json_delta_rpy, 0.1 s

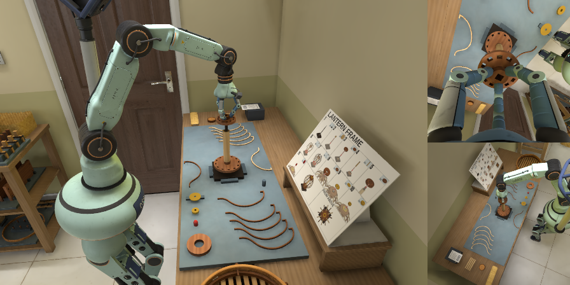R 468 203 321, 0 -1 -100, -100 -2 0, 25, tips 0 -20 145, 18 10 146, -18 10 145. Base. Camera 377 -892 851, 2 86 -52, 100 -6 -5

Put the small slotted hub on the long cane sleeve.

{"arm": {"position": {"x": 0.0, "y": 0.1, "z": -5.8}, "grip": 0.07}}
